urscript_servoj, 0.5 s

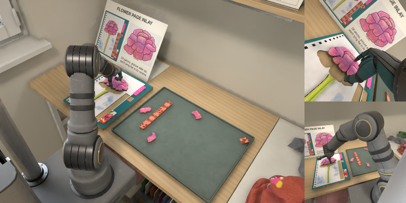R joints -35 26 8 108 -63 26 87, 457 291 51, 2 1 -100, 99 14 2, 36, tips 13 6 105, 13 73 106, 6 37 62. Torso joints 445. Base. Camera -141 -419 845, 55 44 -71, 64 -77 1
servoj([-0.6047, 0.4491, 0.1444, 1.8906, -1.0993, 0.4520, 1.5141])
rq_move(141)
set_thumb([0.013, 0.006, 0.105])
set_index([0.013, 0.073, 0.106])
set_middle([0.006, 0.037, 0.062])
set_torso([0.445])
set_base([0.000, 0.000, 0.0000])

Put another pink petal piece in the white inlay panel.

servoj([-0.5669, 0.2596, -0.0010, 2.1594, -1.1363, 0.5034, 1.7718])
rq_move(132)
set_thumb([0.013, 0.004, 0.104])
set_index([0.013, 0.075, 0.106])
set_base([0.000, 0.000, 0.0001])
